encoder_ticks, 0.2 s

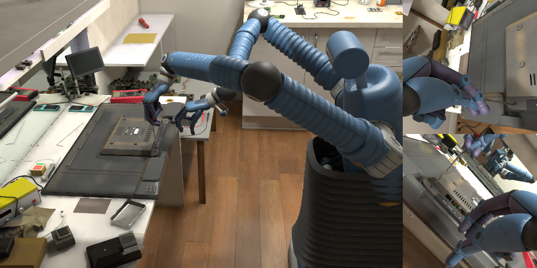R joints 141 31 -117 120 48 -63 98, 767 -15 87, 34 5 -94, 93 13 34, 35, tips 15 17 144, 24 66 142, 7 66 142, -8 32 70. L joints 147 15 -124 83 95 -89 92, 865 87 181, -13 14 -98, -77 -64 1, 0, tips 16 -50 142, 24 -36 140, 6 -46 142, -9 -36 58. Torso joints 118. Camera 532 1428 952, 10 -85 -52, -99 -10 -3
3656,2402,711,3411,2597,1335,3160,35,15,17,144,24,66,142,7,66,142,-8,32,70,3726,2224,634,2993,3128,1036,3095,0,16,-50,142,24,-36,140,6,-46,142,-9,-36,58,118

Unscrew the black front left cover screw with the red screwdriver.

3656,2402,711,3410,2597,1335,3160,35,15,17,144,24,66,142,7,66,142,-8,31,70,3726,2224,635,2993,3127,1036,3095,0,16,-74,134,18,-28,135,4,-23,129,-9,-36,58,118
